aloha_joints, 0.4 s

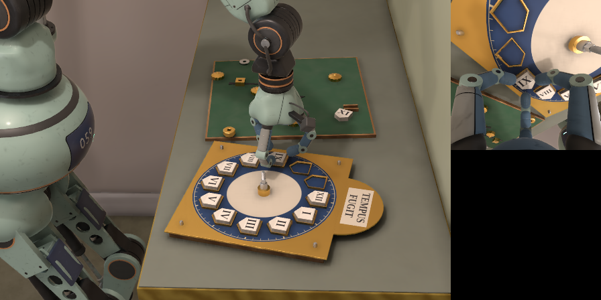R joints 12 36 100 3 38 154, 486 -110 31, 0 0 -100, -98 -21 0, 35, tips 0 -26 132, 22 12 132, -22 12 132. Torso joints 287. Base. Camera 597 -1147 781, -16 80 -57, 99 16 -5
[0.214, 0.621, 1.749, 0.044, 0.656, 2.684, 0.24, 0.000, -0.026, 0.132, 0.022, 0.012, 0.132, -0.022, 0.012, 0.132, 0.287, 0.000, 0.000, 0.000]

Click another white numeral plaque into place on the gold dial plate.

[0.214, 0.619, 1.747, 0.044, 0.662, 2.685, 0.19, 0.000, -0.020, 0.132, 0.017, 0.009, 0.132, -0.017, 0.010, 0.132, 0.287, 0.000, 0.000, 0.000]
